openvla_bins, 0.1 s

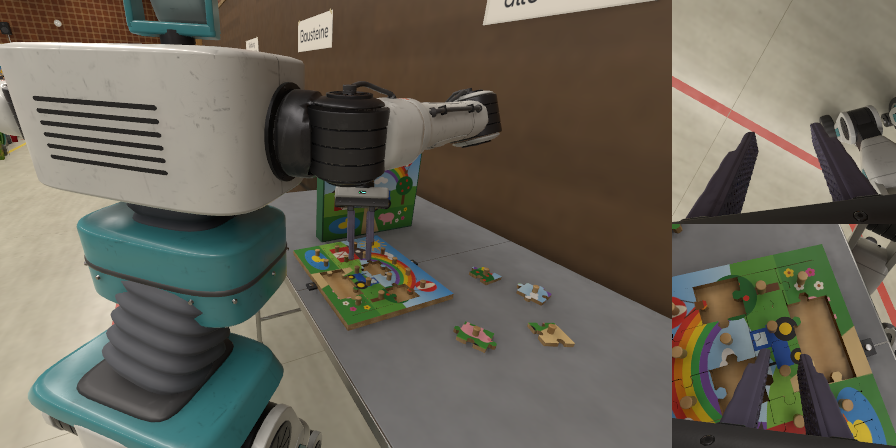R 59 76 810, -3 100 -7, -100 -3 -4, 30. L -481 -48 883, -4 91 40, 91 20 -37, 58. Base. Camera 458, 4 -92 -40

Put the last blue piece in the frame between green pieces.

138 126 126 130 144 134 116 128 128 128 128 128 128 115 128 128 128
